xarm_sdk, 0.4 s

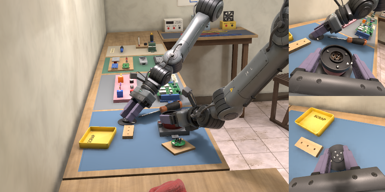R 509 -70 25, 67 37 -64, 48 -88 0, 34. L 343 31 58, 42 -85 -31, -90 -45 0, 81. Base. Camera 506 1176 544, -5 -94 -33, -100 7 -4
right.set_servo_cartesian([508.6, -69.8, 25.4, 179.9, -50.2, 28.9])
right.set_gripper_position(311)
left.set_servo_cartesian([343.2, 30.7, 57.5, 179.2, -71.8, -62.8])
left.set_gripper_position(730)
base.move(0.0, 0.0, 0.0)

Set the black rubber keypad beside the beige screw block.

right.set_servo_cartesian([508.0, -69.4, 21.7, 180.1, -49.5, 28.8])
right.set_gripper_position(510)
left.set_servo_cartesian([343.2, 30.7, 57.4, 179.3, -71.6, -62.9])
left.set_gripper_position(651)
